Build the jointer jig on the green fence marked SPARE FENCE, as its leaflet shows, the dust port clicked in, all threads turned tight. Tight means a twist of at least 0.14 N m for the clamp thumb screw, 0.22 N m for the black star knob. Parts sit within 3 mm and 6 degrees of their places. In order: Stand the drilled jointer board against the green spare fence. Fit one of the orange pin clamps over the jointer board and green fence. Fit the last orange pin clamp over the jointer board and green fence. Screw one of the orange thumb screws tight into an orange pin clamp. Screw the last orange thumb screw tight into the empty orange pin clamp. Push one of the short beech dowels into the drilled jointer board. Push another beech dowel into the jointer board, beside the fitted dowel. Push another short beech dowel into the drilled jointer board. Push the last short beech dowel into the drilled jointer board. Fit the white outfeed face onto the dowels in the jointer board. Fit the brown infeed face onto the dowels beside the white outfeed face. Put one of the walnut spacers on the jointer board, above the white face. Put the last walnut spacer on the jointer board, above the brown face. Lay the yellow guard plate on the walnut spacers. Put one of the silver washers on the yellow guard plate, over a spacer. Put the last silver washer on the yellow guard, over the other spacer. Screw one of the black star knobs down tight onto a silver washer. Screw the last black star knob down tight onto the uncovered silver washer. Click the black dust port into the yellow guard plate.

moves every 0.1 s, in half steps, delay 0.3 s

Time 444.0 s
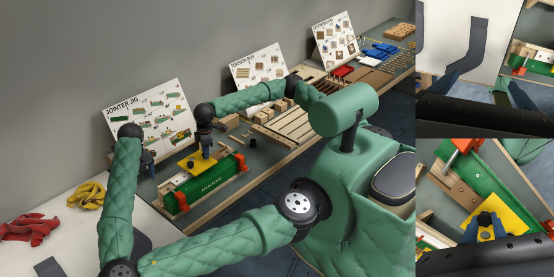C535 R492779618500600500518500402028e597732686 L432748535500600500572500570110e443721413

R503498500500582500500
R503498500501602499500e492500497
R503498500501608499500
R503498503501610499500
R503498503501612499500
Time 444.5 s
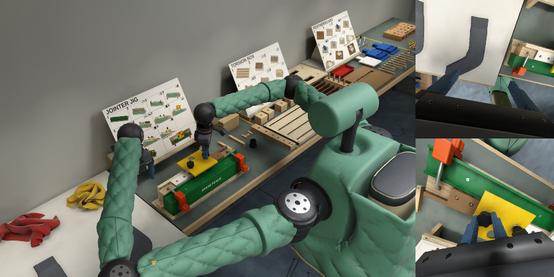C535 R492779618500600500468500405028e597732686 L432748535500600500572500570110e443721413

R504498501501612499500e490500496
R504498501501610499500
R504498501501608499500
R506498503501610499500e490502496
R506498503501608499500
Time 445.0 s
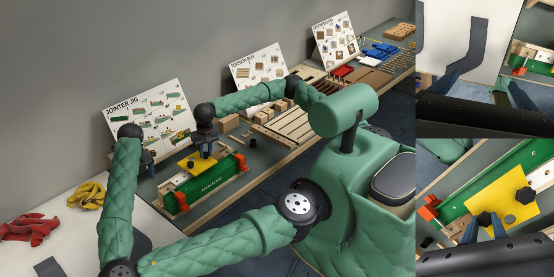C535 R492779618500600500402500480028e597732686 L432748535500600500572500570110e443721413

R506498503501608499500
R506498503501610499500e490502496
R506498503500610497500
R507498501500610497500
R507498501500610497500e490500496
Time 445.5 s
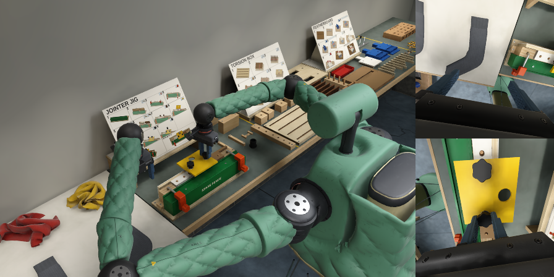C535 R491779618500600500433500574028e597732686 L432748535500600500572500570110e442721413

R507498501500610497500
R507498501499610499500
R507498501499610499500
R506498500499610499500e490502496
R506498500499610499500
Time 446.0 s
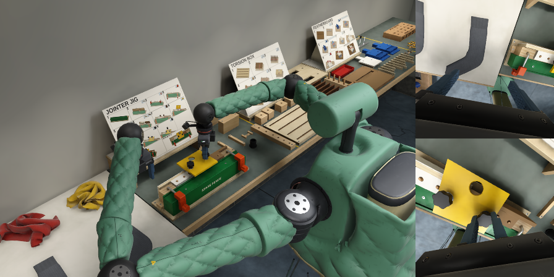C535 R491779618500600500530500595028e598732687 L432748535500600500572500570110e443721413

R506498500499608499500
R506498500499608499500
R506498500500610500500e493504496
R504498499500610500500 Le496494510
R504498499500580500500e490504496
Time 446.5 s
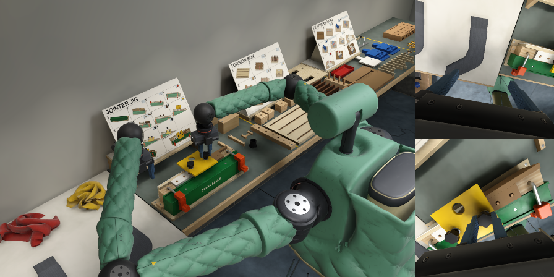C535 R492779618500600500597500523028e598732687 L432748535500600500572500570110e443721413

R504498499500536500500
hold
hold
R504498499500500500514
hold
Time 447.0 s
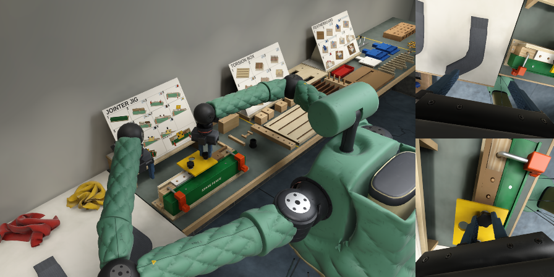C535 R492779618500600500594500466028e598732687 L432748535500600500572500570110e443720413

hold
R503498500
R503498500500490500500
R503498500500450500500
R503496500500410500500e490500496
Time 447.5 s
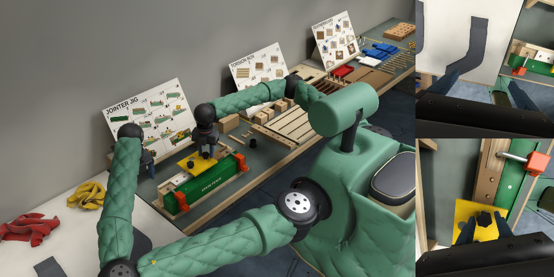C535 R492779618500600500594500466042e598732687 L432748535500600500572500570110e443720413

R503496500499392499500
R503496500499392499500
R503496500499390501500e494506497
R503498500499388501500
R503498500500392500500
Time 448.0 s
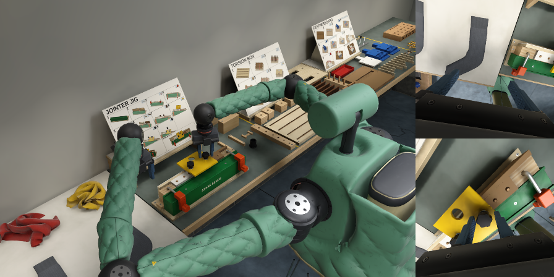C535 R492779618501600500595499531042e597732686 L432748535500600500572500570110e443721413

R504500499500392500500e490506496
R503496500500390500500
R503496500500392500500
R503496500500390500500e490502496
R503498500500392500500
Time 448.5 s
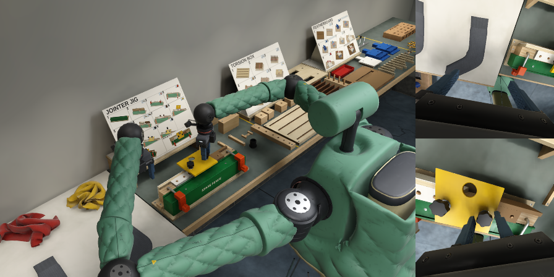C535 R492779618501600500510500599042e597732686 L432748535500600500572500570110e443720413

R503496500500390500500
R503498500500390500500e490500496
R503498500500388500500
R503496500499392499500
R503496500497392500500e496502499
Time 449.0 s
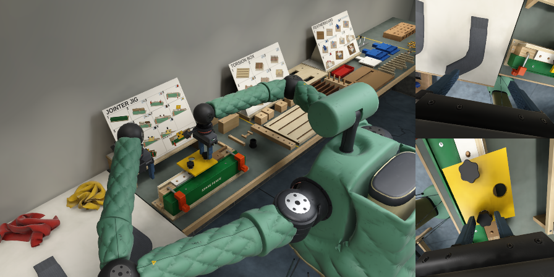C535 R492779618501600500419501559042e597732686 L432748535500600500572500570110e443721413

R504498499499390501500
R503496500501390501500
R503496500500390500500
R503498500500392500500e496506499
R503498500499390501500
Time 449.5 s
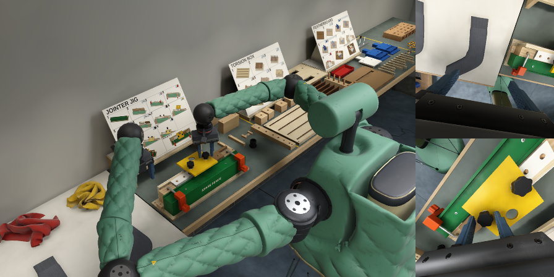C535 R492779618501600501408501460042e597732686 L432748535500600500572500570110e443721413

R503498500499390501500
R504498499500392500500e490500496
R503496500500394500500
R503496500500430500500
R503496500500476500472
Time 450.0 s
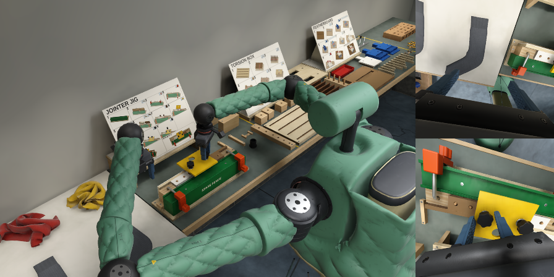C535 R492779618501600501486501401042e597732686 L432748535500600500572500570110e443720413

hold
hold
hold
R503498500500504500500
R503498500500542500500
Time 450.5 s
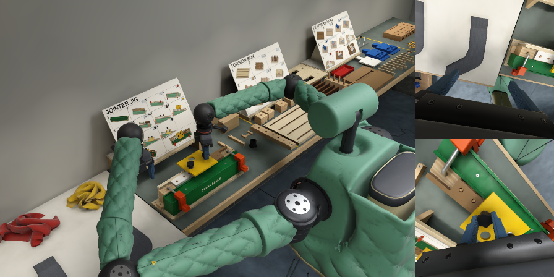C535 R492779618501600501517501402028e597732686 L432748535500600500572500570110e443721413

R503498500500584500500
R503498500500604500500e496504499
R503498500500608500500
R504498501501608501500
R504498501501610501500e492502497 Le496502507
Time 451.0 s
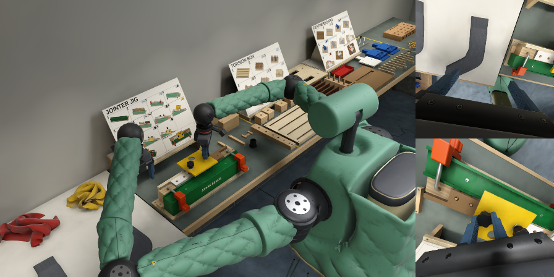C535 R492779618501600500465501406028e597732686 L432748535500600500572500570110e443720413

R503498503500612500500
R503498503501610499500
R504498501503610500500e490504496
R504498501501610499500
R506498503501610499500e490498496
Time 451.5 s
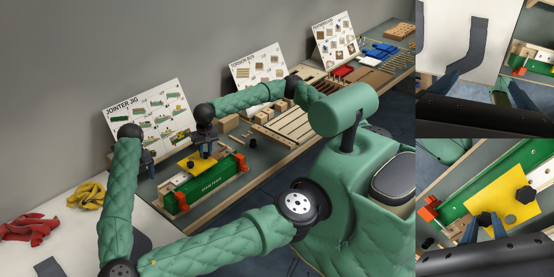C535 R492779618501600500402501482028e597733686 L432748535500600500572500570110e443720413

R506498503501610499500
R506498503501610499500
R506498503501608499500
R507498501501608499500e490498496
R507498501500610497500
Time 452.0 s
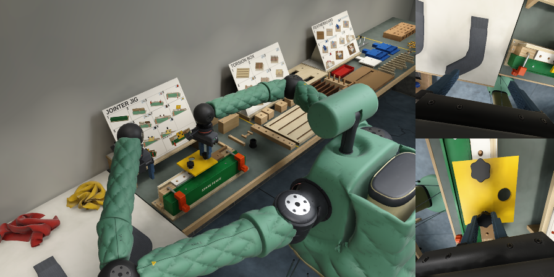C535 R491779618500600499435500576028e598733687 L432748535500600500572500570110e443721413

R507498501500608497500
R507498501500608497500
R506498500500612497500e492498497
R506498500500610497500
R506498500500608497500
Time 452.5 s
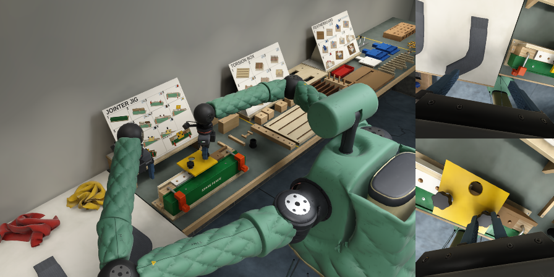C535 R491779618499600500532500595028e598733687 L432748535500600500572500570110e443721413

R506498500499608499500
R506498500499610499500e490502496
R506498500499576499500
hold
R504498499499508499500
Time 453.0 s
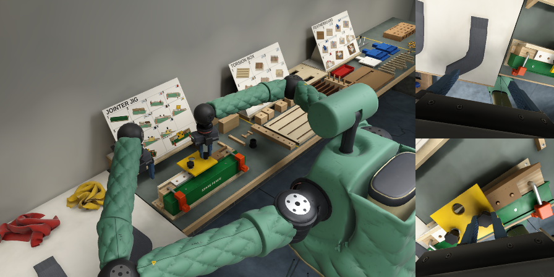C535 R492779618500600501598500521028e598732687 L432748535500600500572500570110e443721413

hold
hold
R504498499499534499500
R504498499499560499500
R504498499499546499500
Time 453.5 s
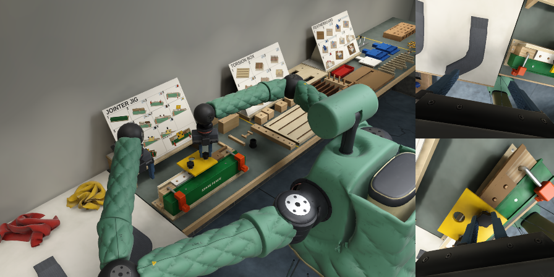C535 R492779618500600500600500510028e598732687 L432748535500600500572500570110e443721413

hold
hold
hold
R504498499500506500514
hold
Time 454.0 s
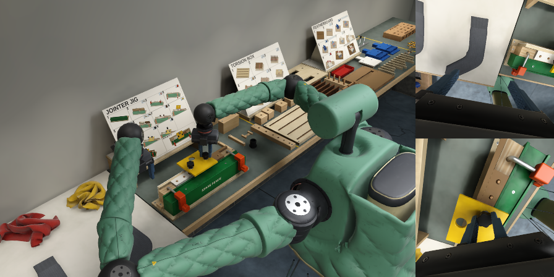C535 R492779618500600500599500483028e598732687 L432748535500600500572500570110e443721413

hold
hold
hold
hold
R503488500
R503480500
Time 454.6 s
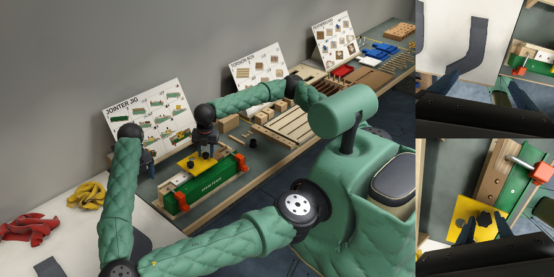C535 R492780618500600500598500481042e598732687 L432748535500600500572500570110e443721413

R506468503500498500500
R508462506500496500507
R518462516500494500500
R530468527500488500500e528488511
R544486541500480500500e544494516
R557502554500474500500
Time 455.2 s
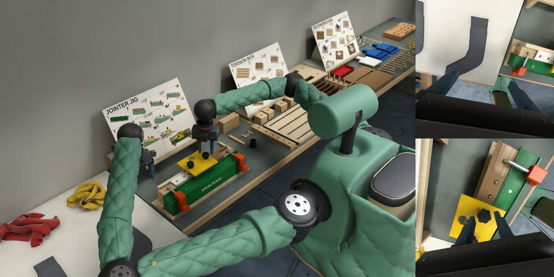C535 R493773619500600500599500483042e600729687 L432748535500600500572500570110e443721413

R568520568500470500500
R576530576500466500500
R581540578500464500500
R581542578500464500500e602522517
R578538575500464500500
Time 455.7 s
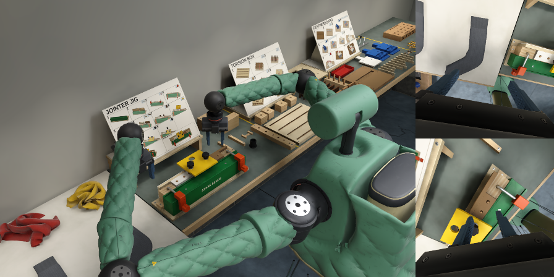C535 R507773633500600500600500505049e621731694 L432748535500600500572500570110e443721413

R579538579500464500500
R579540579500464500500
R578540578500464500500e591518497
R578540578500466500500e591512494
R573536571500468500500e579508492
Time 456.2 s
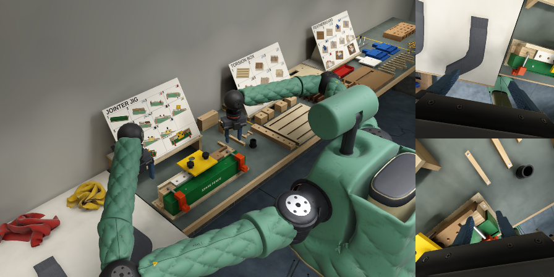C535 R528785655499600500592501539049e650737696 L432748535500600500572500570110e443722413

R564530561501472499500
R549522550501476499500
R535518535500484500500
R525510523500490500500
R514502511
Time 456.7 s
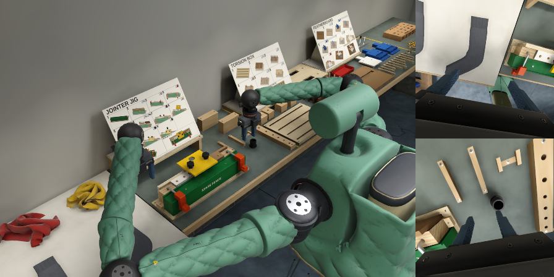C535 R547795674500600500576500565049e673739694 L433748535500600500572500570110e443721412

hold
R501498499
hold
hold
hold
hold
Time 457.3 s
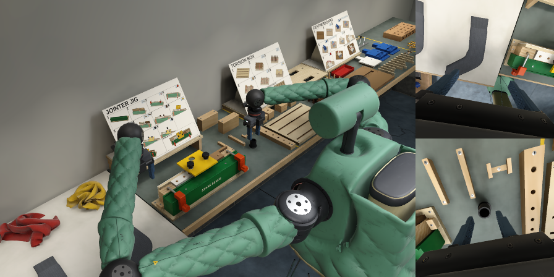C535 R551797678500600500572500569049e676739693 L432748535500600500572500570110e443721413

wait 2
R503504500
R501512501
R501520501
R501524501
R503528500
R501526499
R501520499501500501500
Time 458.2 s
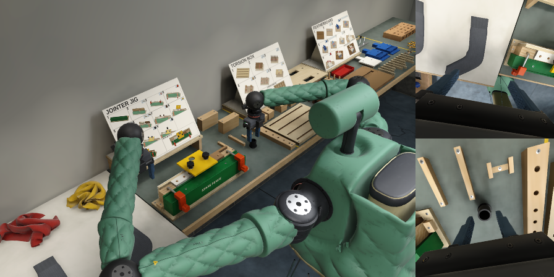C535 R551802678500600500572500569049e676741693 L432748535500600500572500570110e443721413

R503512500
hold
hold
R501498499500500500467
hold
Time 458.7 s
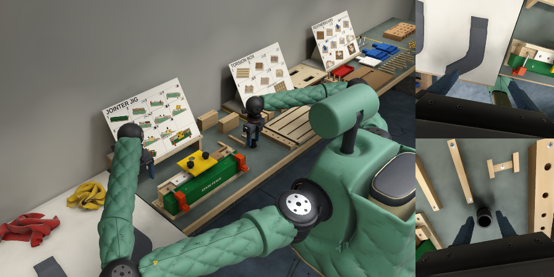C535 R551807678500600500572500569049e676743693 L432748535500600500572500570110e443721413

hold
hold
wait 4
R503488500
R503478500
R503464500
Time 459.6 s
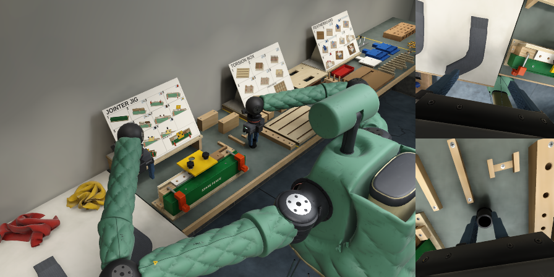C535 R551807678500600500572500569030e676743693 L432748535500600500572500570110e443721413

R503452500e492482503
R501438499e493474504
R500428497
R492426492
R479428482
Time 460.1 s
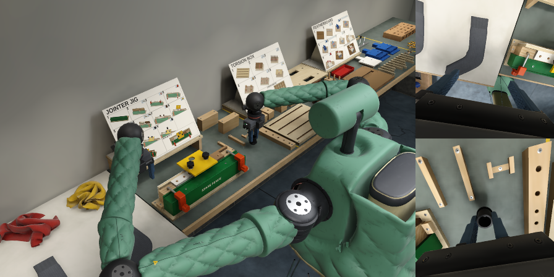C535 R550798678500600500572500569030e676739694 L432748535500600500572500570110e443721412

R463438469
R448448456e424482511
R432456443e407484511
R419462433e388486510
R414470428e383492504
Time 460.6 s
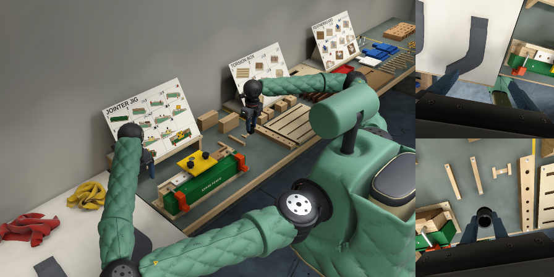C535 R544780673500600500572500569030e666733695 L432748535500600500572500570110e443721413

R412470426e380488499
R411472425e377490493
R414472428e384492489
R411470425e376488480
R412470426e378486474
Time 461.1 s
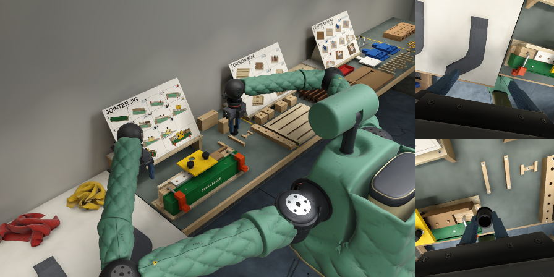C535 R521771654500600500572499569030e636728696 L432748535500600500572500570110e443721413

R414478425e383490470
R417490431e391496467
R421506432e393508463
R428516439e408512465
R439526448
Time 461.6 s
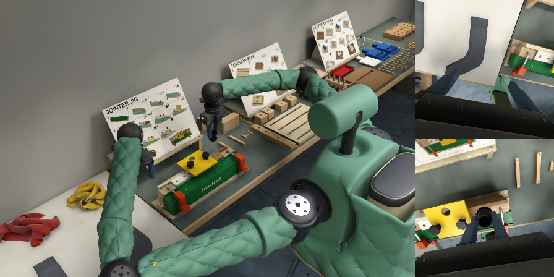C535 R495765634500600500572499569030e605724689 L432748535500600500572500570110e443721413

R453528459
R469522472
R482516484
R493506493
hold
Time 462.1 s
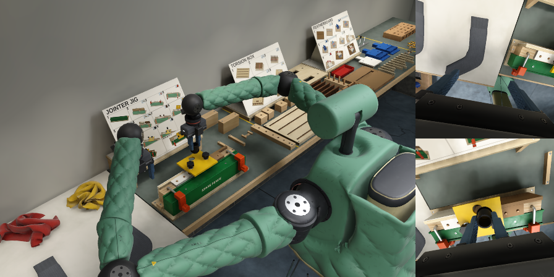C535 R478772620500600500572499569030e587727682 L432748535500600500572500570110e443721413

hold
hold
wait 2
R503500500
R503502500
R503504500
